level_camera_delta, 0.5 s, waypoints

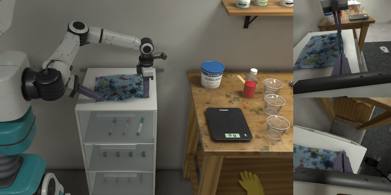R 0 858 1225, 0 100 0, 14 0 -99, 5. L -233 854 1190, 81 57 11, 14 0 -99, 4. Camera 1095, 0 58 81, 100 0 0

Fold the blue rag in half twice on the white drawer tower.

R496472518500500499496 L496472518500500500496
